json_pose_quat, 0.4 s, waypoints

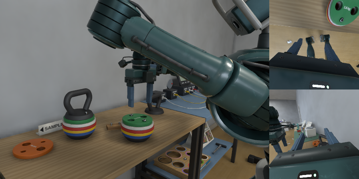R 496 -177 351, 60 79 15, 77 -62 15, 68. L 388 33 228, 0 -1 -100, -37 -93 2, 78. Base. Camera 93 659 412, 45 -87 -20, -89 -46 3
{"right": {"position": [0.496, -0.177, 0.351], "rotation": [0.286, -0.562, -0.333, -0.701], "gripper": 0.068}, "left": {"position": [0.388, 0.033, 0.228], "rotation": [0.008, 0.982, -0.188, 0.000], "gripper": 0.078}, "base": [0.000, 0.000, 0.000]}

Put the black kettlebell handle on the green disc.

{"right": {"position": [0.521, -0.238, 0.349], "rotation": [0.338, -0.586, -0.125, -0.725]}, "left": {"position": [0.389, 0.033, 0.229]}}
